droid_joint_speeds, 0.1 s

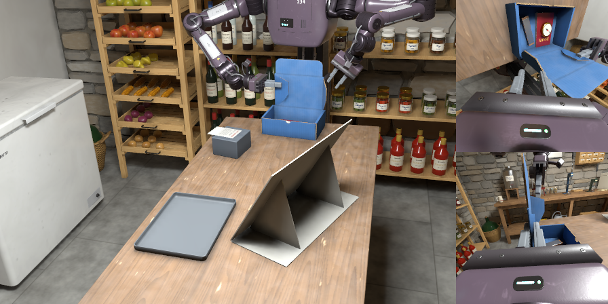R joints 66 54 -118 111 16 39 -128, 337 20 1014, -9 100 0, 100 9 0, 6. L joints 128 87 -129 121 -73 32 -53, 344 261 1052, -11 -55 -83, 2 -83 55, 30. Torso joints 803. Base. Camera 2157 848 1694, -76 -47 -45, -49 87 -6

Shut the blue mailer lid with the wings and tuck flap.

[-0.04, -0.04, -0.01, -0.06, 0.02, 0.02, -0.02, 1.00, -1.38, 0.48, 0.57, -0.24, 0.90, 0.44, -0.53, 1.00, 0.022, 0.000, 0.000, 0.00]
